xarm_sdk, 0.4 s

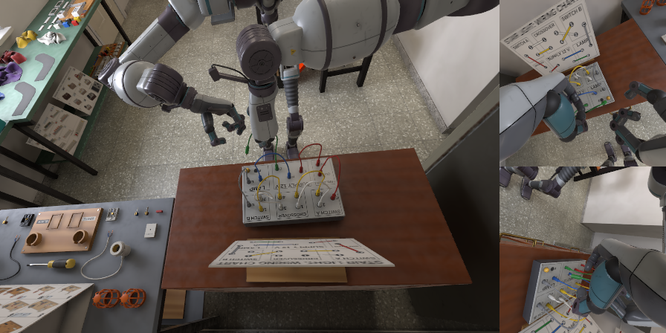R 591 -161 216, 69 36 -63, -63 72 -27, 28, tips 24 24 133, 25 92 135, 9 54 93. L 600 -69 259, -49 -9 -87, -86 -15 50, 0, tips 23 -49 134, 28 -64 136, 9 -56 78. Base. Camera 1030 -27 799, -49 -12 -86, 3 99 -16
right.set_servo_cartesian([591.3, -160.9, 216.5, -156.5, 46.6, -121.2])
right.set_gripper_position(201)
right.move_thumb(24.0, 24.5, 132.9)
right.move_index(24.5, 91.7, 135.1)
right.move_middle(8.7, 54.3, 92.8)
left.set_servo_cartesian([599.7, -69.2, 259.3, 150.2, -0.2, -80.1])
left.set_gripper_position(0)
left.move_thumb(23.4, -49.4, 134.4)
left.move_index(27.8, -64.0, 135.7)
left.move_middle(8.6, -56.5, 78.0)
base.move(0.0, 0.0, 0.0)

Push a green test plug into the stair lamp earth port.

right.set_servo_cartesian([595.0, -143.0, 197.9, -156.7, 48.3, -120.8])
right.set_gripper_position(166)
right.move_thumb(24.0, 28.0, 132.9)
right.move_index(25.0, 87.2, 135.1)
right.move_middle(8.7, 54.4, 92.4)
left.set_servo_cartesian([599.6, -69.2, 259.2, 150.2, -0.2, -80.0])
left.move_thumb(25.5, -58.6, 129.2)
left.move_index(29.7, -55.9, 130.7)
left.move_middle(8.6, -56.5, 77.7)
